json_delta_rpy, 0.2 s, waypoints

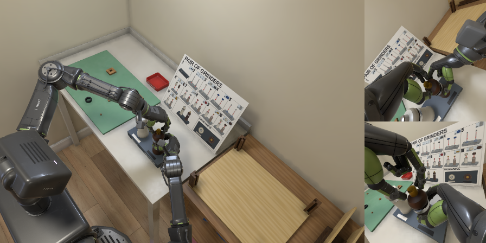R 519 94 109, -12 81 -57, 99 15 0, 41, tips 15 17 124, 24 73 126, 6 74 124, -10 43 56, -22 42 51. L 517 101 185, 0 1 -100, -91 41 0, 27, tips 15 -26 124, 24 -68 125, 6 -68 125, -10 -41 66, -22 -39 60. Base. Camera 82 -447 1113, 46 44 -78, 75 -65 7

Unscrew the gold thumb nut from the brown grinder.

{"right": {"position": {"x": 0.0, "y": 0.2, "z": 0.0}, "grip": 0.28, "thumb": {"thumb_x": 0.8, "thumb_y": 31.6, "thumb_z": -8.9}, "index": {"index_x": -1.7, "index_y": -14.8, "index_z": -3.3}, "middle": {"middle_x": -0.5, "middle_y": -17.7, "middle_z": -6.8}, "ring": {"ring_x": -0.3, "ring_y": -0.5, "ring_z": 0.4}, "little": {"little_x": 0.7, "little_y": -0.9, "little_z": 0.9}}, "left": {"position": {"x": 1.0, "y": -0.3, "z": -1.2}, "rotation": {"roll": -0.7, "pitch": 0.4, "yaw": -21.5}, "grip": 0.29, "thumb": {"thumb_x": 0.2, "thumb_y": -0.1, "thumb_z": 0.0}, "index": {"index_x": -0.1, "index_y": 0.3, "index_z": -0.1}, "middle": {"middle_x": 0.0, "middle_y": -0.1, "middle_z": 0.0}, "ring": {"ring_x": 0.0, "ring_y": 0.1, "ring_z": -0.8}, "little": {"little_x": 0.6, "little_y": 0.0, "little_z": -0.6}}, "base": {"forward": -0.1, "left": 0.2, "turn_left": 0.0}}
